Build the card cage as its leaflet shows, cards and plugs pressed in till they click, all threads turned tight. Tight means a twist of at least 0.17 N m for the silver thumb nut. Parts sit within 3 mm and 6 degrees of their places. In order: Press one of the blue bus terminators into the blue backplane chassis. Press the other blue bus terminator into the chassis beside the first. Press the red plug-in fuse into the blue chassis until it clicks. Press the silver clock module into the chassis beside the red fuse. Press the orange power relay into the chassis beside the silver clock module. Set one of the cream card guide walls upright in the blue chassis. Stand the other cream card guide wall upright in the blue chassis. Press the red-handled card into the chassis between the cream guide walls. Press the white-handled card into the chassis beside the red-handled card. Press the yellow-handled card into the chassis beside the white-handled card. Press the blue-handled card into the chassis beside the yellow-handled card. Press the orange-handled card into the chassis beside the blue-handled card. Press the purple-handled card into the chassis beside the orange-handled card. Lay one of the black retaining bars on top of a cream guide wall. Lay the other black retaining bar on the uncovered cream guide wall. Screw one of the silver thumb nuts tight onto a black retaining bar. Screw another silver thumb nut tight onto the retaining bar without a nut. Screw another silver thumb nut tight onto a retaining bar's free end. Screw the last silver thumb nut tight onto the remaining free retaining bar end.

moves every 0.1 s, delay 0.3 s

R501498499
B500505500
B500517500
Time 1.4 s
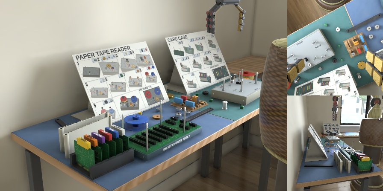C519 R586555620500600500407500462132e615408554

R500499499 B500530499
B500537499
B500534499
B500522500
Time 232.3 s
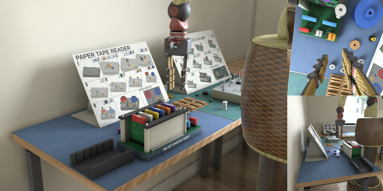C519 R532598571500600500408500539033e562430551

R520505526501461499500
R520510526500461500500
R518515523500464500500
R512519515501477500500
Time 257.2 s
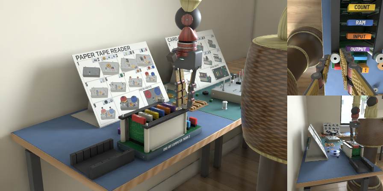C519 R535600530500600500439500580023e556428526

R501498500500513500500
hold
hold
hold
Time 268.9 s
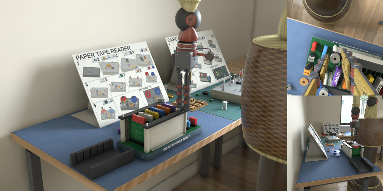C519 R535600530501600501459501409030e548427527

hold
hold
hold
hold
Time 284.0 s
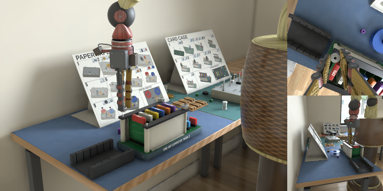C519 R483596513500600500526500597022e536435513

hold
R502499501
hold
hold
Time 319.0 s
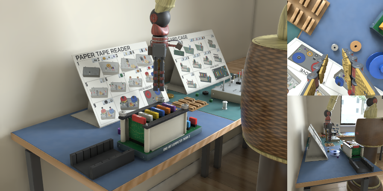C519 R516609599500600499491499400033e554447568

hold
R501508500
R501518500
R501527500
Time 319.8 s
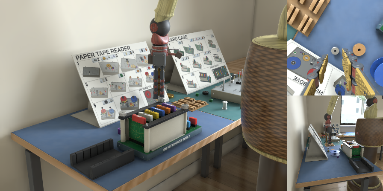C519 R516617599500600500490500400033e552453570

R502512499
R501506500
hold
R500498501
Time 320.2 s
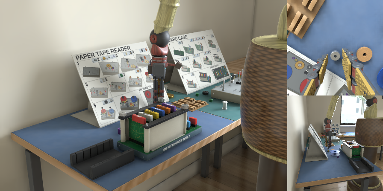C519 R516628599500600500490500400033e549463572

hold
R501498500500500500466
R501498500
hold
hold
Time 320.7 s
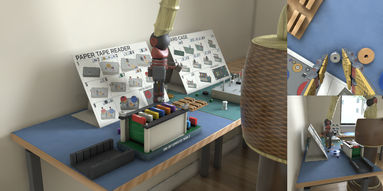C519 R516629599500600500490500400033e549463572

hold
hold
hold
hold
hold
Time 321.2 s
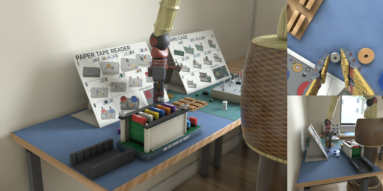C519 R516629599500600500490500400024e549463572

hold
hold
hold
R501497500
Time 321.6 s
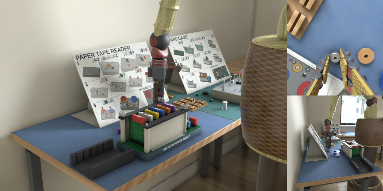C519 R516629599500600500490500400022e549463572

R501488499
R500477496500498500500
R497466486500487500500
R494461475500474500500
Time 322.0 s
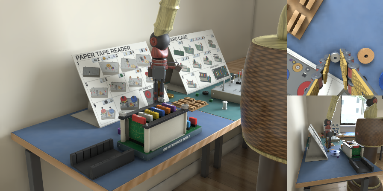C519 R516628599500600500490500400022e549462572

R490459466500465500500
R489461462500462500500
R489464461500460499500
R490468461499459499500
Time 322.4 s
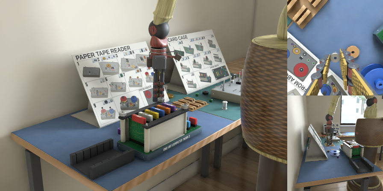C519 R513613590500600500522501402022e551448563

R491472460499459499500
R492475460499460500500
R493479458499460500500
R494483457499460500500
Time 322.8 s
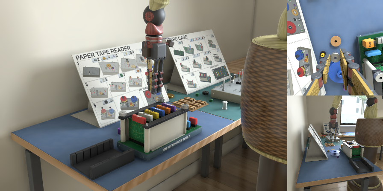C519 R508600573500600501572500431022e551437550

R495487455500460500500
R496490455500459500500
R497494454499459500500
R498497454499460500500
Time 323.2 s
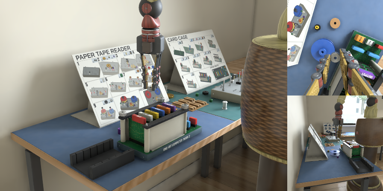C519 R505593555500600501598500481022e552430538

R499498454499460500500
R499498453499460500500
R499498451499460500500
R499498449499460500500
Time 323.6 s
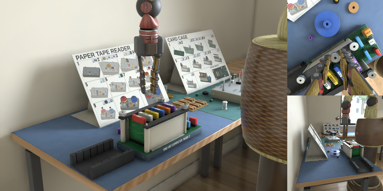C519 R503591536500600501592499539022e551428526

R500497447499460500500
R500496446499461500500
R500498448499464500500
R500502453499469500500
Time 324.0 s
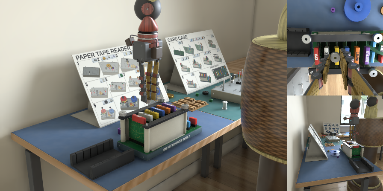C519 R503591515500600501555499583022e550428513

R500510469499481500500
R500515485
R501511497499499501500
R501503500499500501500
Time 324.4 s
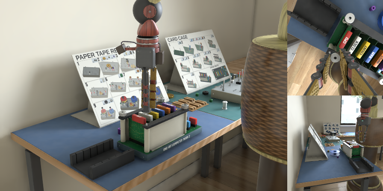C519 R502593496500600501515499599022e549429502

hold
hold
R502503500
R502507500
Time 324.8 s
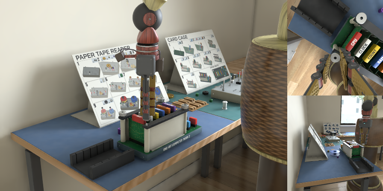C519 R502596495500600500514500599022e548432502

R502508500
R500505500500504500500
R501502500500523500500
R502501500500544500500
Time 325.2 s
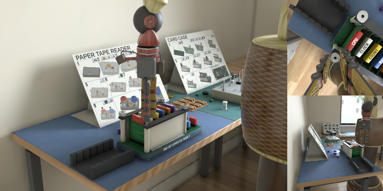C519 R502599495500600500514500599022e546434501

R502501500500555500500
R502501500500557500500
R502501500500558500500
R502501500500558500500
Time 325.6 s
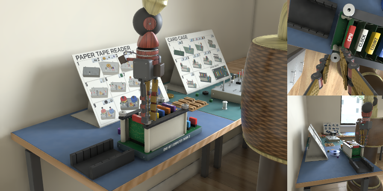C519 R502599495500600500561500579022e546434501

R502501500500558500500
R502501501499558500500
R502501501499558500500
R502501501500558500500
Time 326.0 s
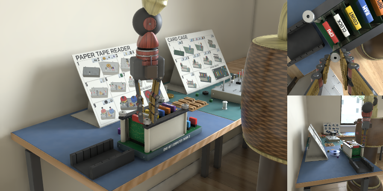C519 R502599495500600501600500510022e546434501

R502501501500558500500
R502501501500559500500
R503501500500559500500
R503501500500558500500
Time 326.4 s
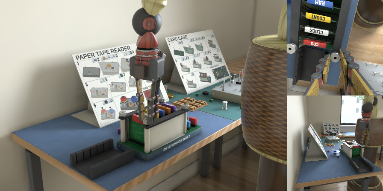C519 R502599495500600500575500433022e546434501

R503501500499558500500
R503501500499558501500
R503501500500558501500
R503501500499558500500
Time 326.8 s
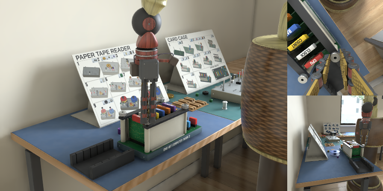C519 R502599495500600500501500400022e546434501

R503501500499558500500
R503501500499558500500
R503501500499558500500
R503501500499558500500
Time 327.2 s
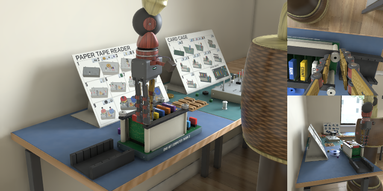C519 R502599495500600500435500424022e546434501

R503501499500558501500
R502501499500558501500
R502501499500558501500
R502501500499559500500
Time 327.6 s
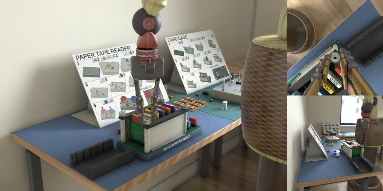C519 R502599495500600500400500507022e546434501

R502501500499558501500
R502501500500554501500
R502501500500535500500
R502500500500515500500
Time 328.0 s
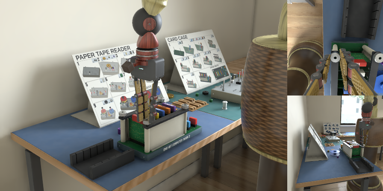C519 R502599495500600500437500578022e546434501

hold
hold
R502500500500500500510
R502500500500500500507
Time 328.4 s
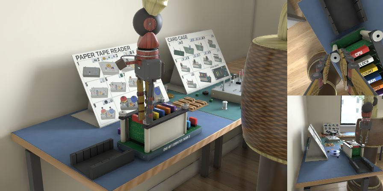C519 R502599495500600500465500594022e546434501

hold
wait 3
R502498500500496500500
R502498501500477500500
R501498501500456500500
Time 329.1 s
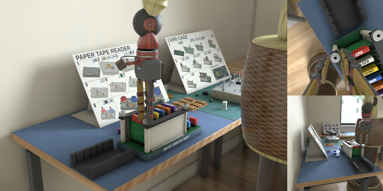C519 R502600495500600500465500594029e546435501

R501498500500445500500
R501498500500442500500
R501499500500442500500
R501498501500442500500
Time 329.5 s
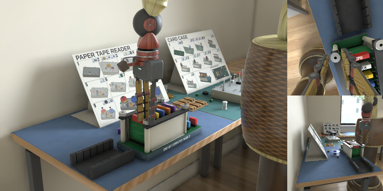C519 R502600495500600500430500571029e546435501

R501498501500442500500
R501498501500442500500
R501498500500442500500
R501498500500442500500
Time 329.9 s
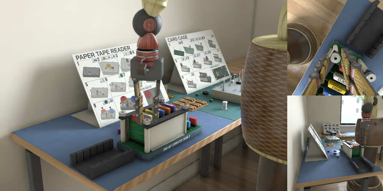C519 R502600495500600500400500496029e546435501

R501498500500442500500
R501498500500442500500
R501498500500442500500
R501498500500442500500
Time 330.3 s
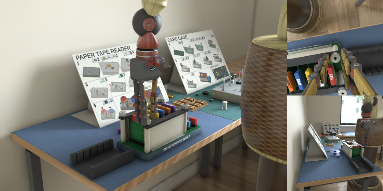C519 R502599495500600500436500423029e546435501

R502499500500442500500
R501498500500442501500
R502498500500442501500
R501498500500442500500
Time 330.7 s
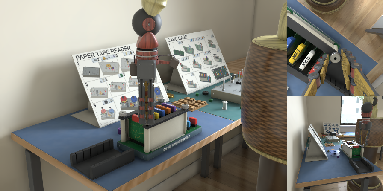C519 R502599495501600500514500401029e546435501

R502499500501442500500
R501498499501442500500
R502498499500442500500
R502498500500442500500
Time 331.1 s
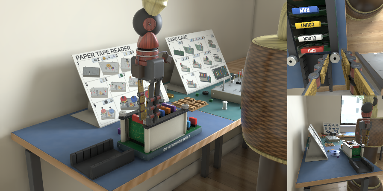C519 R502599495500600500577500436029e546435501

R502498501500442500500
R501498500500442500500
R501498500500442500500
R502498500500442500491
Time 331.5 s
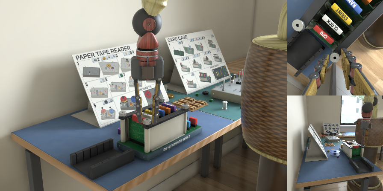C519 R502599495500600500597500524029e546434501

R502498500500442501500
R502498500500446501500
R502498501500466500500
R501498501500490500500
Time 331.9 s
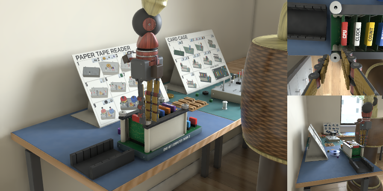C519 R502599495501600500556499583029e546434501

R501498500500521500500
R501499500500544500500
R501499500500556500500
R501498500500558500500
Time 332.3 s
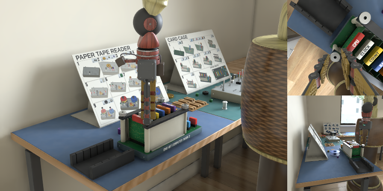C519 R502599495500600500513500599029e546434501

R501498500500558500500
R502498500500557500500
R502498500500558501500
R502498501500558500496
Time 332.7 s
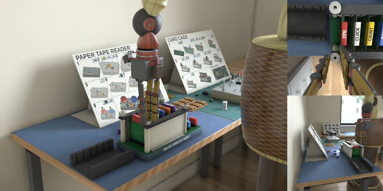C519 R502599495500600500580500561023e546434501

R502498501500558500500
R502498501499558500500
R502498501500558500500
R502498501500558500500
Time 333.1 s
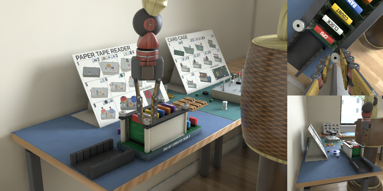C519 R502599495500600500598500482023e546434501

R502498500500558500500
R502498500499558500500
R503498500499558500500
R503498500499558500500
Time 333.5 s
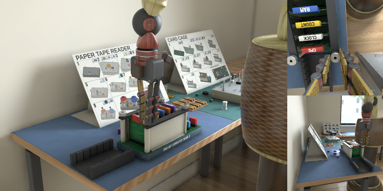C519 R502599495500600501553501415023e546435501

R503498500500558500500
R503498500500558500500
R503498500499557500500
R503498500499558500500
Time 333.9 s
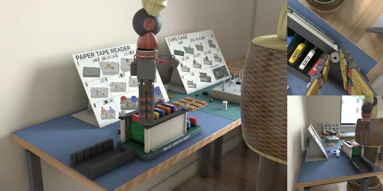C519 R502599495500600500483500402023e546434501

R502498500499558500500
R502498500500558500500
R502498500500558500500
R502498500500558500500
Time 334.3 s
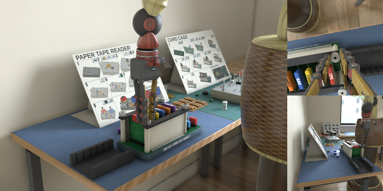C519 R502599495500600500410500456023e546435501

R502498500499558501500
R502498500499558501500
R502498500500558500500
R502498500500554500500
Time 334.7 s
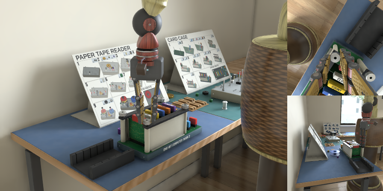C519 R502599495500600501407500536023e546435501

R502498500500534500500
R502498500500513500500
hold
hold
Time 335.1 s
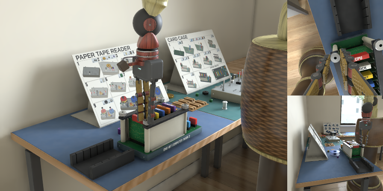C519 R502600495500600500459500591023e547435501

R502498500500500500510
R502498500500500500507
hold
hold
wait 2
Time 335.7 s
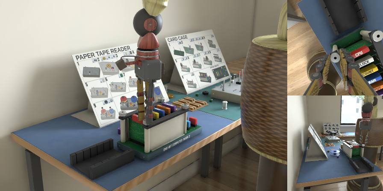C519 R502600495500600500465500594023e547435501

hold
hold
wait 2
R501498500500496500500
R501498500500476500500
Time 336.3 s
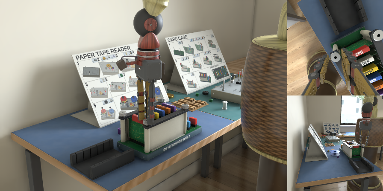C519 R502599495500600500464500593030e547435501

R501498501500456500500
R501498501500445500500
R501498500500442500500
R501499500500442500500
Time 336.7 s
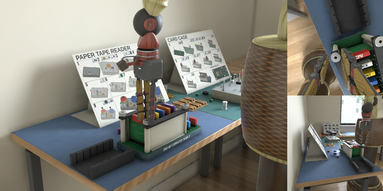C519 R502599495500600500444500583030e547435501

R501499500500442500500
R501498501500442500500
R501498501500442500500
R501498500500442500500
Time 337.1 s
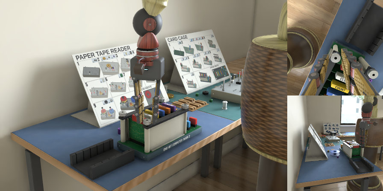C519 R502600495500600500401500516030e546435501

R501499500501442500500
R501498500500442500500
R501498500500442500500
R501498500500442500500
